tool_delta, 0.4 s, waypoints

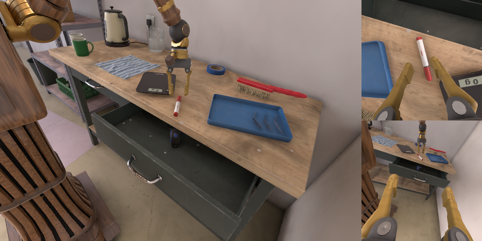R -364 184 83, 60 29 75, 79 -6 -61, 100. L 19 323 597, 6 95 -30, -99 10 11, 40. Camera 546, 5 61 79, 100 -8 0

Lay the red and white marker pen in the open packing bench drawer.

R500500500500500500500 L491499504494501502500
